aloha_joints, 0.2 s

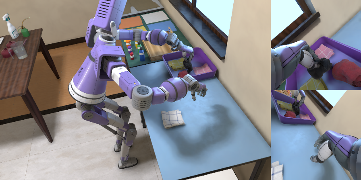R joints 98 81 -83 101 95 -41 -16, 506 -363 895, 3 1 -100, 87 50 3, 37, tips 15 21 124, 21 73 125, 4 73 125, -13 73 122. L joints 91 24 -69 82 40 -59 39, 647 26 870, 9 -4 -99, -94 34 -10, 4, tips 12 -33 125, 22 -51 126, 4 -52 128, -13 -47 122. Torso joints 406. Base. Camera -12 -1253 1876, 13 74 -66, 95 -28 -13
[1.589, 0.419, -1.207, 1.428, 0.690, -1.030, 0.672, 0.04, 0.012, -0.033, 0.125, 0.022, -0.051, 0.126, 0.004, -0.052, 0.128, -0.013, -0.047, 0.122, 1.718, 1.422, -1.442, 1.756, 1.653, -0.711, -0.275, 0.38, 0.015, 0.021, 0.124, 0.021, 0.073, 0.125, 0.004, 0.073, 0.125, -0.013, 0.073, 0.122, 0.406, 0.000, 0.000, 0.000]

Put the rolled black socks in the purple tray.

[1.587, 0.396, -1.213, 1.378, 0.702, -1.019, 0.649, 0.00, 0.018, -0.065, 0.113, 0.019, -0.033, 0.118, 0.005, -0.038, 0.121, -0.013, -0.048, 0.122, 1.718, 1.422, -1.442, 1.755, 1.654, -0.710, -0.276, 0.38, 0.015, 0.021, 0.124, 0.021, 0.073, 0.125, 0.004, 0.073, 0.125, -0.013, 0.073, 0.122, 0.406, 0.000, 0.000, 0.000]
